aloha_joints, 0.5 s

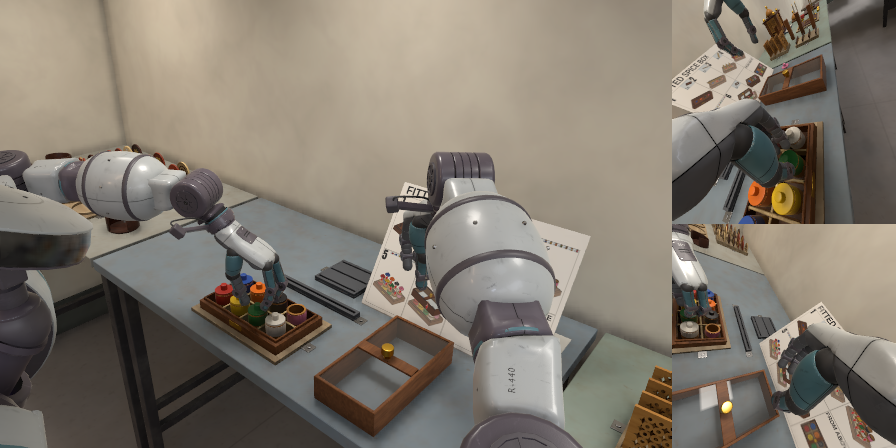R joints 131 30 -74 90 95 -70 -3, 805 41 1014, 0 0 -100, 45 89 1, 43, tips 22 27 154, 34 91 155, 9 90 155. L joints -18 96 61 132 92 -54 6, 583 292 884, 0 0 -100, -74 67 0, 25, tips 21 -35 153, 30 -81 155, 6 -80 155. Torso joints 254. Base. Camera 238 -608 1511, 47 77 -43, 86 -51 1
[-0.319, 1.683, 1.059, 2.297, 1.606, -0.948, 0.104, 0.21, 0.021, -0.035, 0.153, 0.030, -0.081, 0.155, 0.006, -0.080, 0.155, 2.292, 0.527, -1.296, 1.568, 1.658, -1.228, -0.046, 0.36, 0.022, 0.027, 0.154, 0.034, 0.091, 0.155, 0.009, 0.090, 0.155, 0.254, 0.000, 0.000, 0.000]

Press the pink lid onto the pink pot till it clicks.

[-0.207, 1.598, 1.119, 2.200, 1.783, -1.124, -0.076, 0.21, 0.022, -0.035, 0.153, 0.030, -0.081, 0.155, 0.006, -0.080, 0.155, 2.294, 0.638, -1.302, 1.548, 1.638, -1.238, -0.020, 0.21, 0.022, 0.037, 0.152, 0.034, 0.082, 0.154, 0.009, 0.081, 0.154, 0.254, 0.000, 0.000, 0.000]
